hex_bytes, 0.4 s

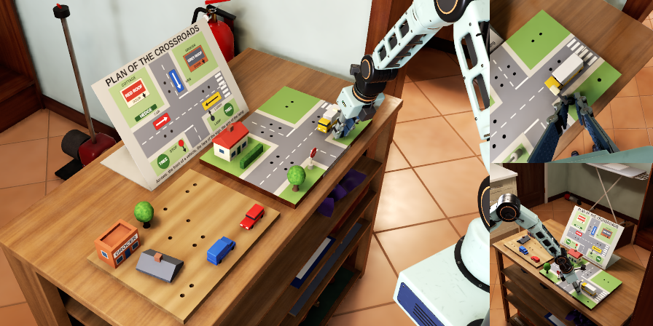R 250 943 1204, -16 92 35, 91 0 41, 16. Camera 985, -1 66 75, 100 2 0

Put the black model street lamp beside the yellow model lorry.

8008008007FC8067FDB0A
